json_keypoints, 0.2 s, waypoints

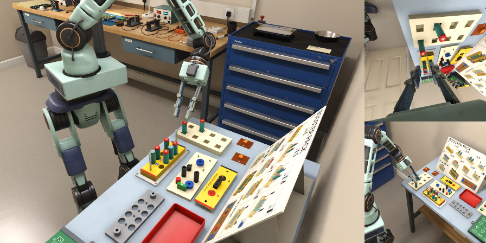R 450 186 966, 33 -63 -71, 88 48 -1, 30. Base. Camera 1076 -355 1488, -63 54 -56, 64 77 3
{"arm": {"points": [409.5, 260.7, 1050.3, 427.7, 173.8, 965.8, 471.6, 197.6, 965.5]}, "base": [0.0, 0.0, 0.000]}

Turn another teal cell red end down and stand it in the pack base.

{"arm": {"points": [399.9, 282.6, 1034.3, 419.7, 196.0, 949.8, 463.1, 220.6, 949.5]}}
